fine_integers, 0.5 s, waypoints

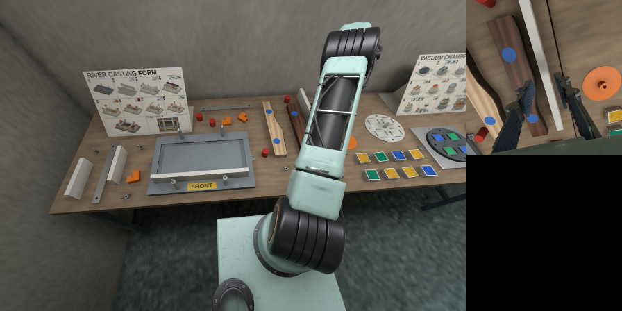R 594 -332 962, -1 1 -100, 0 -100 -1, 41. Base. Head -5 58. Camera -11 129 1553, 53 -5 -85, -9 -100 0
59423,-33232,96150,-31324,40,145,4050,0,0,0,-856,10111

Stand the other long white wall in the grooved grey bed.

61941,-33282,90030,-31362,45,0,4052,-5,4,0,-849,10109
